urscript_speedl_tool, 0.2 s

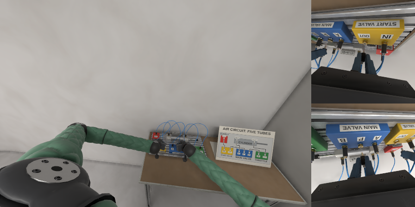R 207 794 585, -14 65 75, -98 0 -18, 12. L 59 795 602, 33 65 68, -90 0 44, 12. Base. Camera 908, 0 53 85, 100 0 0

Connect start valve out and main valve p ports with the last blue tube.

speedl(in_tool([0.008, 0.003, 0.038, 0.00, 0.00, 0.00]), a=5) # right
rq_move(255) # right
speedl(in_tool([0.007, 0.001, 0.040, 0.00, 0.00, 0.00]), a=5) # left
rq_move(254) # left
set_base([0.000, 0.000, 0.00])
